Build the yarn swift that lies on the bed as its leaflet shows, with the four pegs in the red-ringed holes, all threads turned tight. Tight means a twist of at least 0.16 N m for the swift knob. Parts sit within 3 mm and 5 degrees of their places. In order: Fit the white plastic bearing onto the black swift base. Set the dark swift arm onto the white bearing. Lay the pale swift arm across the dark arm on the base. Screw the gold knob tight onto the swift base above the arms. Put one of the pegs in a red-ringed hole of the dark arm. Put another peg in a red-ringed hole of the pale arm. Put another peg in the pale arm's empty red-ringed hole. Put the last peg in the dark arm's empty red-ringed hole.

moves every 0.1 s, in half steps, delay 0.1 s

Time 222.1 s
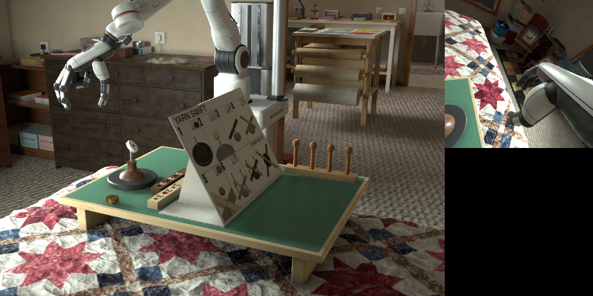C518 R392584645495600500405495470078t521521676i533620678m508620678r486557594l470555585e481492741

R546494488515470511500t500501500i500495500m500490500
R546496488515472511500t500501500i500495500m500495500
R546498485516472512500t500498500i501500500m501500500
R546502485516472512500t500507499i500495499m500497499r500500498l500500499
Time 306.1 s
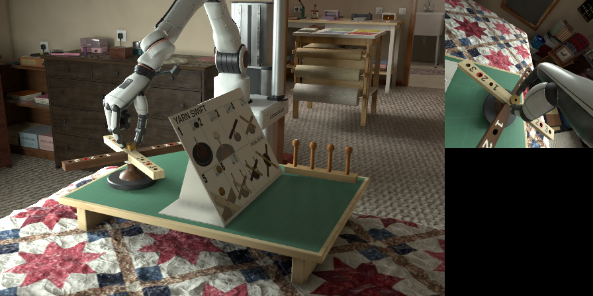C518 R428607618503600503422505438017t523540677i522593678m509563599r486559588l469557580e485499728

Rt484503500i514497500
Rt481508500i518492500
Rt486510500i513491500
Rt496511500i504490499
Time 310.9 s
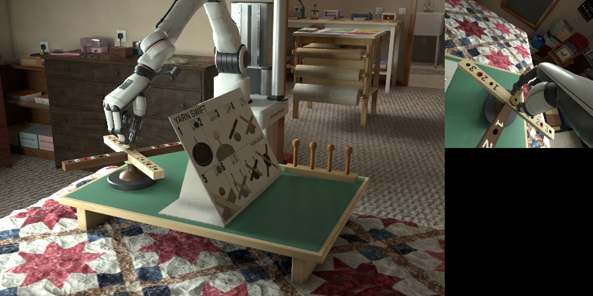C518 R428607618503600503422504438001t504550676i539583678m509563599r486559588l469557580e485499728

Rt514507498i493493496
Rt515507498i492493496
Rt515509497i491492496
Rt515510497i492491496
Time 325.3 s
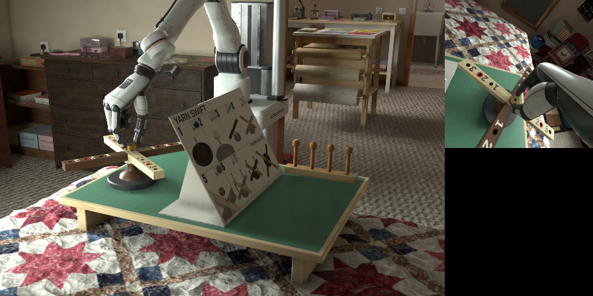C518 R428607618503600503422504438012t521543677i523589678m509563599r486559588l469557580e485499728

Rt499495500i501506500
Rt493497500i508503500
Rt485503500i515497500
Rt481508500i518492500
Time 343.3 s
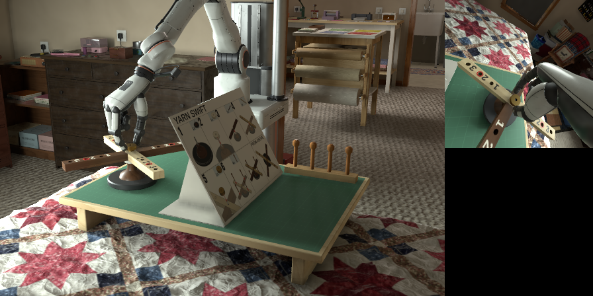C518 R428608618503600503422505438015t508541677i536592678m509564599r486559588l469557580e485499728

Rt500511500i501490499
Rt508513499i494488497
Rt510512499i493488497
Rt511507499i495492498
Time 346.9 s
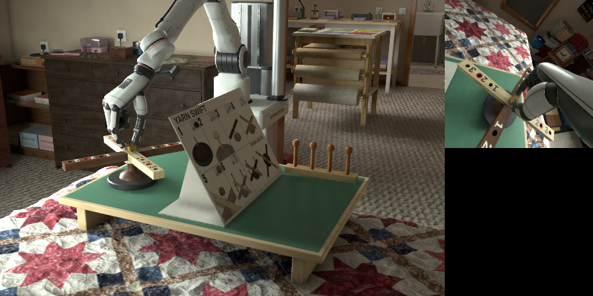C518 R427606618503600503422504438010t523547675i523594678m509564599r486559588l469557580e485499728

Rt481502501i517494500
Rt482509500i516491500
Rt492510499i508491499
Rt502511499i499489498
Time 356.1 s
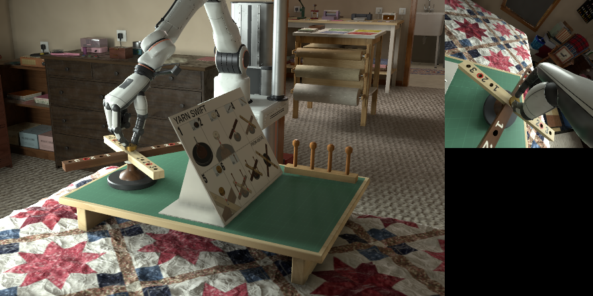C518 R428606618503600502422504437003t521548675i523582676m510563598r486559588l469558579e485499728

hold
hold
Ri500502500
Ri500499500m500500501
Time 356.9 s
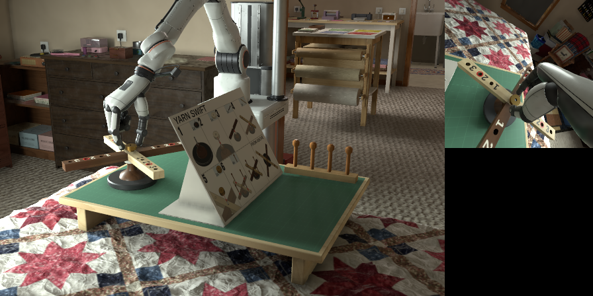C518 R428608618503600503422504438020t522537677i522595678m509562603r486557591l469557581e485499728

R504504504
Rt500505500i500498500
Rt500502499i500494499m500501500
Rt500509498i501487497m500501497r500501497l500500498
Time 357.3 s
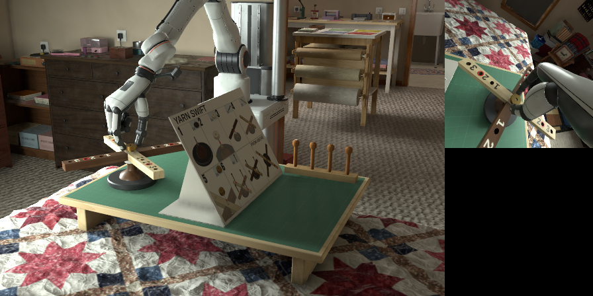C518 R428608618503600503422504438014t522542677i522594679m509561605r486557594l470556584e485499728

Rt501515495i502480494m500499495r500500496l501500496
R503500503500506500500t501518495i503478494m500500495r500500496
R503500503500514500500t501518495m500500495r500500496l501501496
R503500503500518500500m500500495r500500496l501501496
R501500504500520500500m500500496r500501496
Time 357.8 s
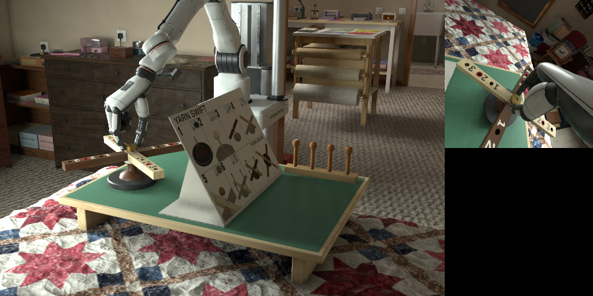C518 R428608618503600502419504442012t521543676i521592679m509562600r486557589l470556580e486499728

R501500504500520500500t503517495m500500496r500501496l500501497
R501500504500520500500m500500496r500501496l500501497
R501500504500518500500
R501500504500520500500t505517496m500500496r499501496l500501497
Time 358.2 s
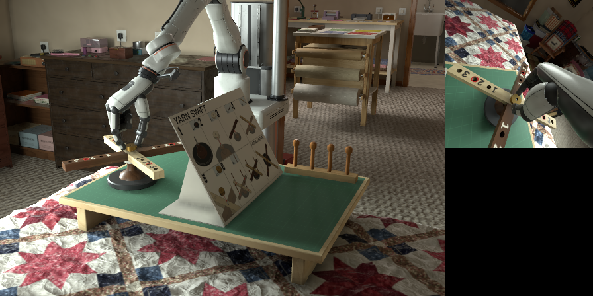C518 R428608618504600501411504454012t519543676i522591679m509562594r486558584l470558576e487500726

R501500504501520499500
R501500504501520499500t507517496m500501497r499502498l500501498
R501500504501520501500
R501500504501520501500m500502498r500502499
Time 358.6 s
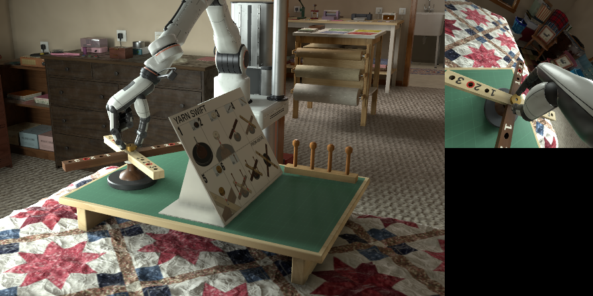C518 R428608618504600501406504467011t518544676i522591679m509562590r486559580l469559573e487502724

R501500504500514500500
hold
Rt508517495r500501499
hold
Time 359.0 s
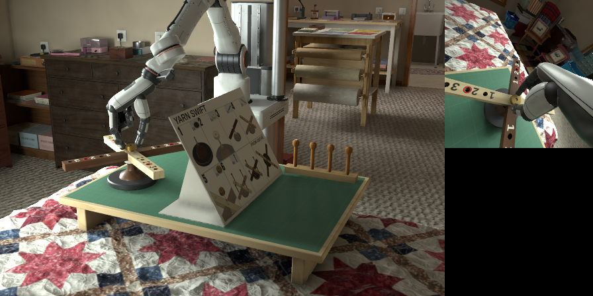C518 R428608618504600500403504475012t518544676i522590679m509564589r486560580l469559572e488503722

R500498503500500500500
Rt509517496
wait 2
R500498503500500500500
Rt510517495i502481494
hold
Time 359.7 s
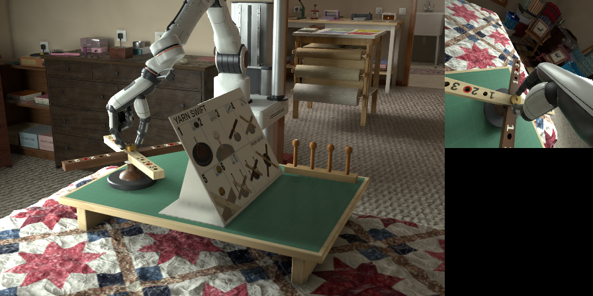C518 R428608618504600500403504474012t518544676i522590678m509564589r486561580l469559572e488503722

hold
hold
Rt505510498i501490497
R503500503500504500500t500501500i500499500
Rt500499500i500501500
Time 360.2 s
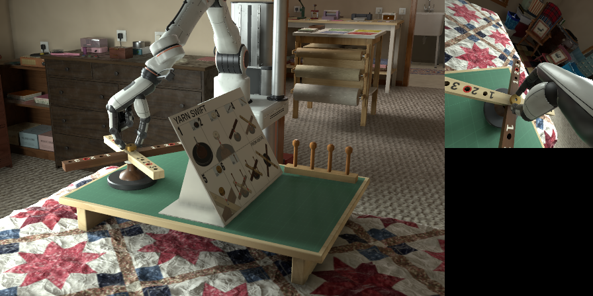C518 R428608618504600500403504474013t520543676i522590678m509564588r486561580l469559572e487503722

R503500503t500498500i500501500
Rt500497500i500501500
Rt500497500i500501500r501500500l499500500
Rt501493500i500507499m500500503r501498503l500498503
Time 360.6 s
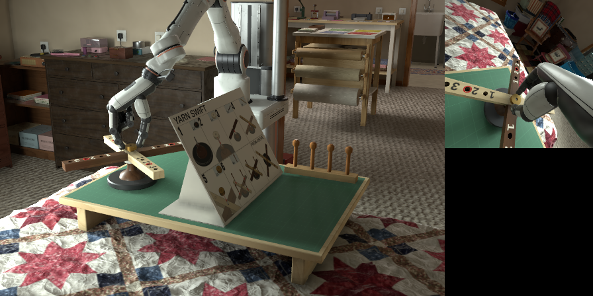C518 R429608619504600500403504476017t519541676i521594679m509564588r486561580l469559572e488503722

Rt502491500i500511499m500498510r500497509l500497507
Ri500509499m500499508r499499507l501498505
Ri500503500m499500509r499499504
Ri500499500m499500508r499500503l502498504
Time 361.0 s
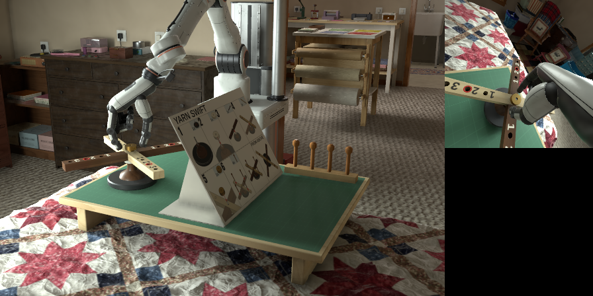C518 R429608619504600501403504476030t521532676i521604678m509563597r486558587l469556578e488503722

hold
R500492503m500499505r500500503
R500478503r500500503l500500502
R500464503r500500503
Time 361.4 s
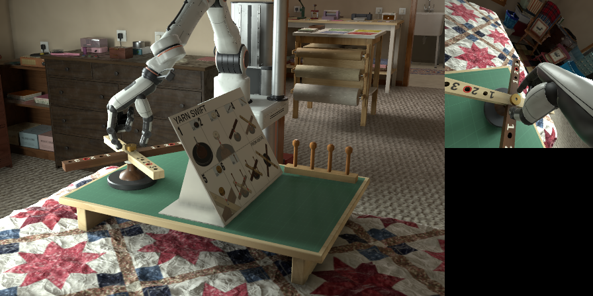C518 R429607619504600501403504476030t521531676i522603678m509562605r486558590l470554582e488503722

R500456500r500500503l500501502
R500462500r500499502
R500480503
hold
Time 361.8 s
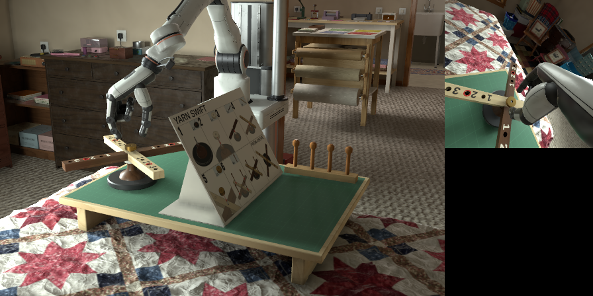C518 R429600618504600500403504476030t521531676i522603678m509561605r486557594l470555584e488501724

Rl500500501
hold
Ri499500500
R501498501500494500500t500505499i500495499m500500499r500500499l501501499
R501500501500488500500t500501500i500499500m500501500r500501500l501500500
R499498501500482500500t500504500i500496500
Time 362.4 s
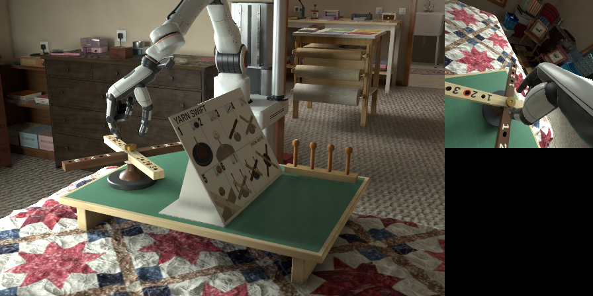C518 R429600619504600501403504474029t521532676i521602678m509561605r486557594l469555585e488501725

R499498501500478500500t501510498i501490498m500500497r500501497l500500497
R500500503500476500500t500499500i500499500m500500501r500499500l500501500
R500502503500474500500t500496501r500499501l500500501
R500498503500474500500
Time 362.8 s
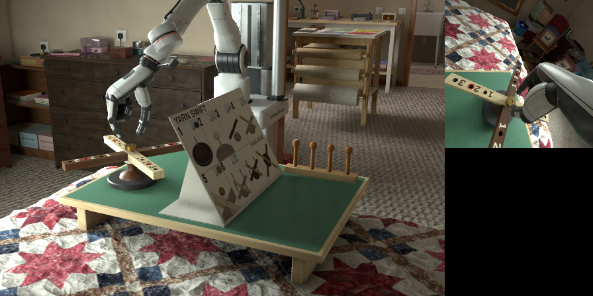C518 R429600619504600502409504459017t522540675i522595677m509562603r486558592l470556583e488499727

R500498503500476500500
R500498503499480499500
R500500503499484499500
R500498503499490499500
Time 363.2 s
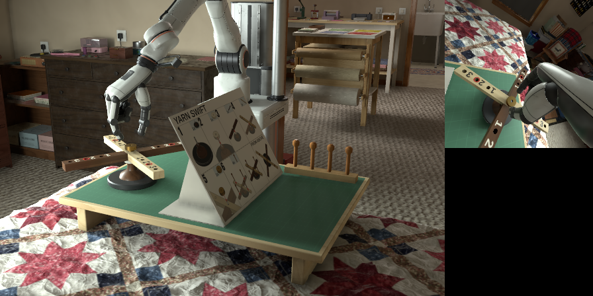C518 R429600619503600503418505443027t521532677i522600678m509562606r486557594l470555585e487497729

R500498503499494499500
hold
hold
hold
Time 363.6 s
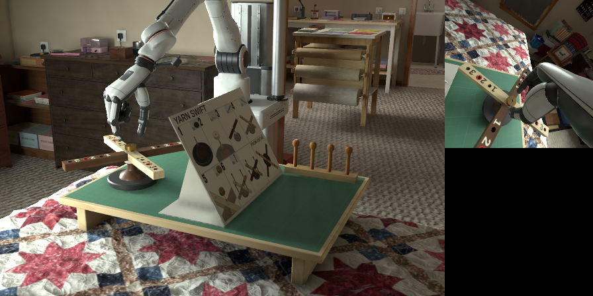C518 R428601619504600503421505438027t521532677i522600678m509562606r486557594l470555585e486497730

R500508500
R500518500
R501526501
R501524501
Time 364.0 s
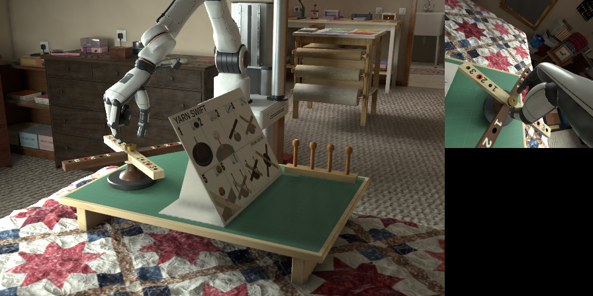C518 R428603618504600503421505439027t521532677i522600678m509562606r486557594l470555585e486498729

R500522503
R500518503
R500510503
hold
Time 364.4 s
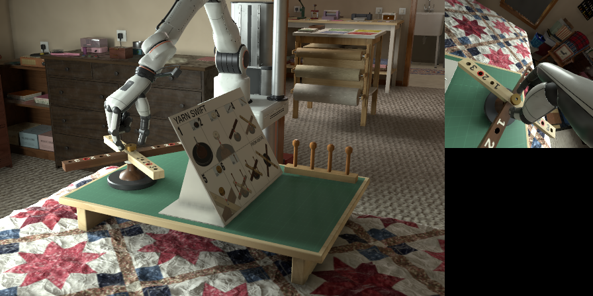C518 R429608619504600503421505439027t521532677i522600678m509562606r486557594l470555585e486499728

hold
Rt500504500i499498500
Rt500510500i499493500
Rt500513500i500489500
Rt500505500i501488500
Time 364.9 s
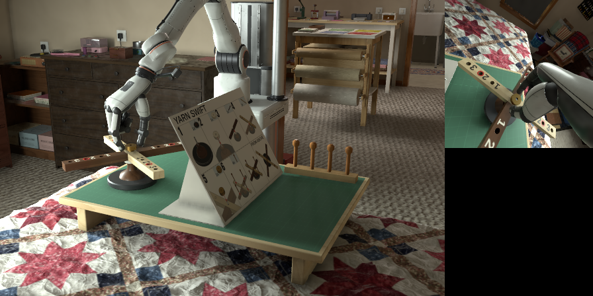C518 R429608619504600503421505439020t521538677i521597678m509562606r486557594l470555585e486499728

Rt500504500i501500500
Rt500503499i500495499m500500499r500500499l501500499
Rt501511497i501489497m500500496r500501496l501501497
Rt501517495i502481495r500500496l501501496
Rt502518494i503481494m500500495r500500496l501501496
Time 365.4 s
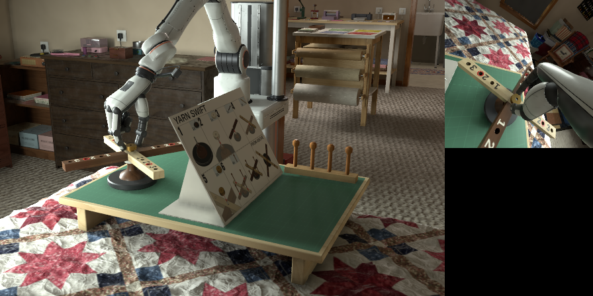C518 R429608619504600503421505439013t521543677i521594678m509562603r486557592l470556583e486499728

Rt502519495i503480494m500500495r500500496l501501496
Rr500500496
Rm500500496r500501496l500501497
Rm500500496r500501496l500500497
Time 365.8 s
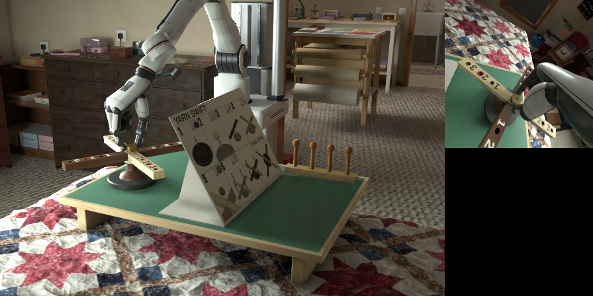C518 R428608619504600503421505439013t522544677i522593678m509562598r486557587l470557578e486499728

R500498503500508500500
R500498503500516500500m500500496r499501496l500501497
R500498503500518500500m500500496r499501496l500501497
R500498503500518503500
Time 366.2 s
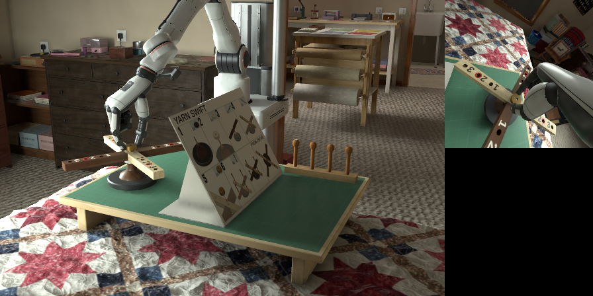C518 R429608618504600503417505445013t521544677i522593678m509562593r486558583l470558575e486499727

R500498503500520503500m500501497r500502498l500501498
R500498503500520500500
R500498503500518500500
R500498503500518500500t505518495m500501499r499502499
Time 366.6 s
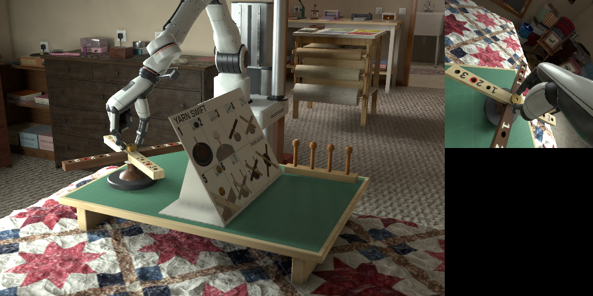C518 R428608618504600502410504457012t519544676i522592678m509563590r486560580l469559572e487500725

R500498503500520500500
R500498503501520501500
R501498501501520501500t507518495
R501498501500518500500
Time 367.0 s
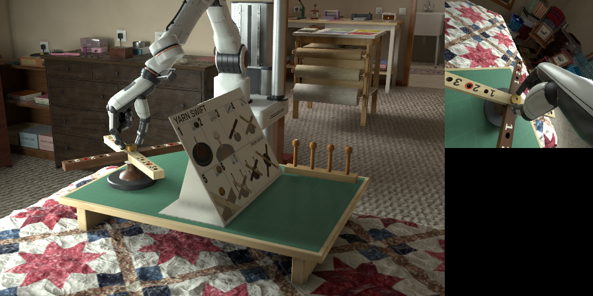C518 R428608619504600501404504471012t518544676i522591678m509564589r485561579l469559572e487502723

R500498503500512500500
R500498503t509518495
hold
hold
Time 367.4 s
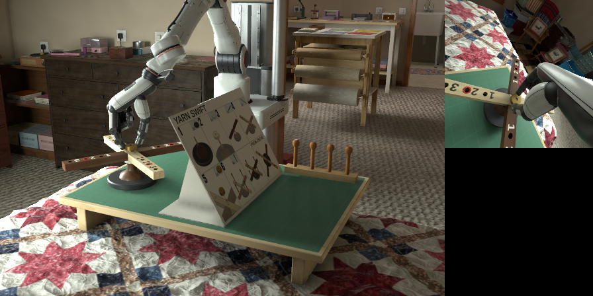C518 R428608619504600501403504477012t518545676i522591678m509564589r485561579l469559572e488504721

Rt505509498i501491498
Rt499500500i500499500
Rt500499500i500501500
Rt500498500i500501500
R500498503t501498500i500502500
Rt500497500i500502500
Rt502490500i500509500m500498506r500498505l501498504
Rt502490500i499509500m500497510l500498504
Rt503492500i499505500m500498512r500497510l501497508
